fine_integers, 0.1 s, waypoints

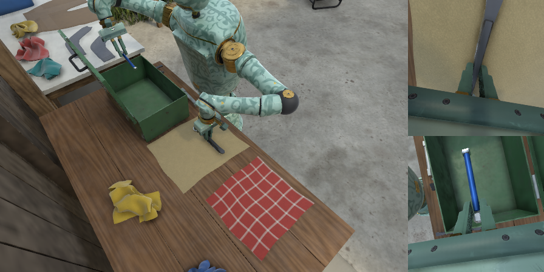R 463 -153 235, 0 47 -88, 100 -1 0, 15. L 370 361 32, -1 0 -100, 100 -1 -1, 12. Base. Camera 753 833 863, -36 -47 -81, -78 63 -2
46309,-15314,23470,-19541,-19439,-4910,1472,37028,36100,3157,-22247,-22061,34,1234,0,0,0

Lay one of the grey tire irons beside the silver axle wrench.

46332,-15351,23550,-19537,-19436,-4915,0,37052,36106,2854,-22160,-22157,7,31,-53,-5,-3
